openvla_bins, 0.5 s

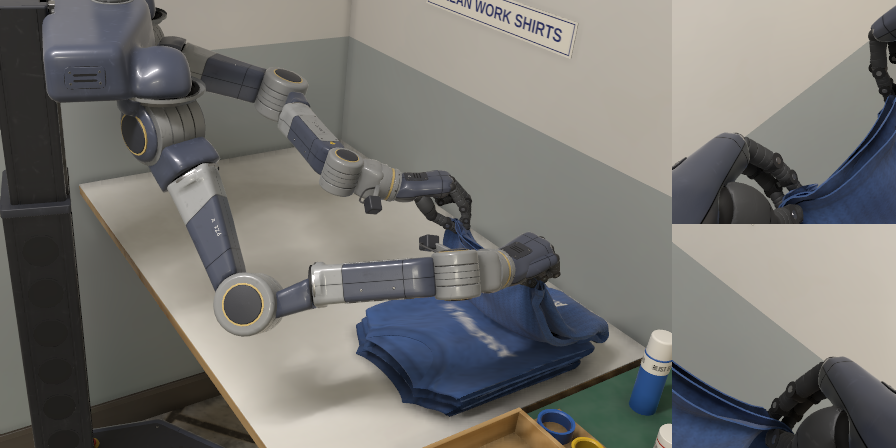R 325 87 1315, 44 52 73, 65 -75 14, 1, tips 17 38 124, 26 54 126, 7 55 127, -10 43 56, -22 42 51. L 223 -1 1463, 58 69 42, -81 54 23, 2, tips 18 -38 124, 27 -56 125, 6 -54 125, -10 -43 56, -22 -42 51. Base. Camera 1692, 7 -88 -47

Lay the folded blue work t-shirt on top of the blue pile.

105 154 127 129 129 127 0 128 128 128 128 128 128 128 128 128 128 128 128 128 128 128 106 154 128 128 127 125 0 128 128 128 128 128 128 128 128 128 128 128 128 128 128 128 128 128 128
